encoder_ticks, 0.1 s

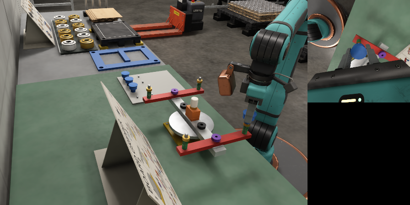R joints -33 -20 117 0 83 80, 389 209 161, 0 0 -100, 74 67 0, 40. Base. Camera 942 715 632, -34 -77 -54, -92 38 4
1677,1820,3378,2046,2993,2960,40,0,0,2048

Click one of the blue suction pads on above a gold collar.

1679,1820,3375,2047,2997,2959,30,0,0,2048
